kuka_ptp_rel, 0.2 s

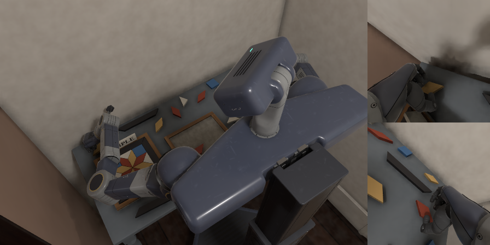R joints 88 50 -75 77 65 -59 -29, 473 -485 31, 0 0 -100, 99 13 0, 23, tips 16 20 107, 16 74 108, 6 43 74, -10 40 66, -21 39 60. L joints 43 62 -86 61 26 -72 84, 612 379 14, 0 0 -100, -57 -82 0, 24, tips 17 -20 107, 17 -73 108, 6 -44 74, -10 -40 66, -22 -39 59. Torso joints 608. Base. Camera -238 335 1133, 54 -25 -81, -52 -85 -8

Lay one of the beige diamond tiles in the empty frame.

R: GRIP(23.7)
L: PTP_REL {A1 -0.06, A2 -0.64, A3 -0.18, A4 -0.61, A5 -0.52, A6 0.77, A7 0.20}
L: GRIP(23.4)
